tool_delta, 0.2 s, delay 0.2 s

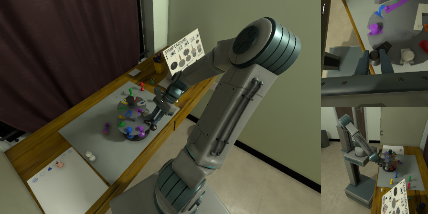R -33 574 421, -55 75 -37, -55 1 83, 21. Base. Camera 697, 0 75 66, 100 0 0

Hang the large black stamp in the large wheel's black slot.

R511521512499499499495 B500500500
